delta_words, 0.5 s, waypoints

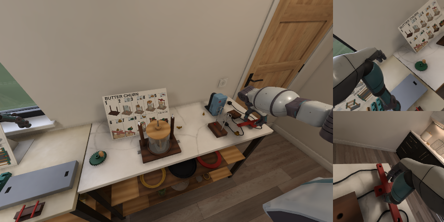R 636 630 637, 0 100 1, 90 0 -43, 52, tips 21 22 153, 33 94 154, 10 95 154. L -579 363 257, 0 100 0, 5 0 -100, 119, tips 21 28 143, 30 -144 145, 6 -144 146. Base. Head -18 40. Camera 678, 0 64 77, 100 0 0

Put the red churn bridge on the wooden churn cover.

R left 99 up 159 near 24 ccw 26 close 15t502524495i500489498m499487497 L down 1 near 1t500500500i500499499m500500500 B500500500 E501500
